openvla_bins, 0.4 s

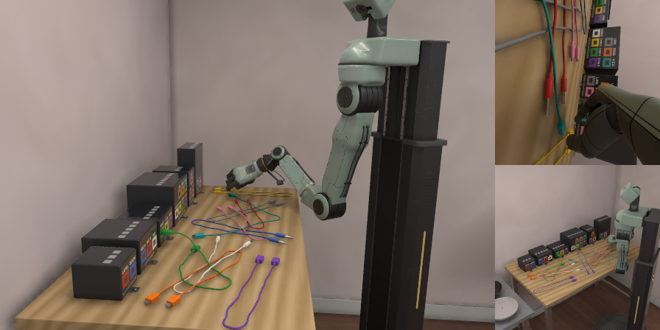R -61 100 1869, -47 47 75, -81 11 -58, 15, tips 20 32 148, 21 80 150, 8 53 90, -13 48 80. Base. Camera 525, 1 -98 -20

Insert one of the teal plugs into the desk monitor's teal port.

126 147 135 128 130 128 34 128 128 128 128 128 128 128 128 128 128 128 128 128 128 128
